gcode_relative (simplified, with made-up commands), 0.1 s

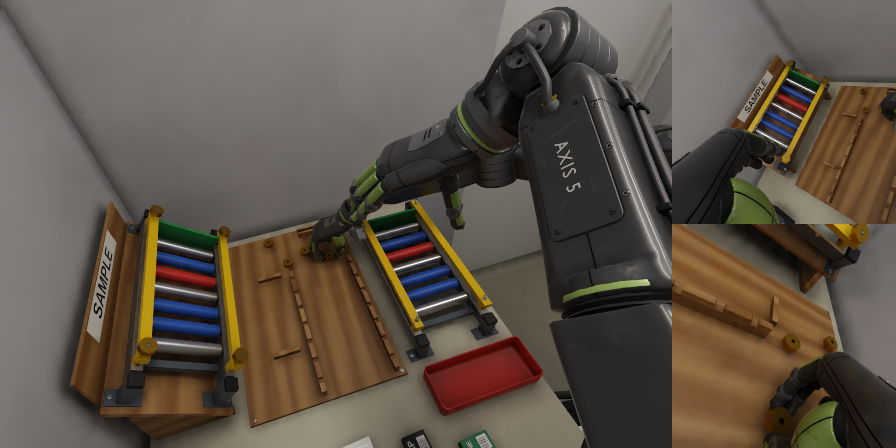R 686 -173 16, 0 -1 -100, 97 25 0, 21, tips 15 28 124, 24 63 125, 6 65 125, -10 40 65, -22 39 59. L 456 91 459, 0 0 -100, -100 0 0, 96, tips 15 12 123, 21 -106 124, 4 -106 125, -13 -107 122, -28 -104 102. Base. Camera 419 442 782, 26 -67 -70, -95 -30 -6

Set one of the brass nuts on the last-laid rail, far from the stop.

T1 G91 G1 X-0.9 Y0.0 Z12.7 A0.0 B0.0 C1.5 S4.5
T1 M100 (thumb) 0.0 -2.9 1.9
T1 M100 (middle) 0.0 1.8 0.8
T1 M100 (ring) 0.0 0.0 -1.2
T1 M100 (little) 0.5 1.0 -1.1
T2 G91 G1 X0.3 Y0.0 Z-0.1
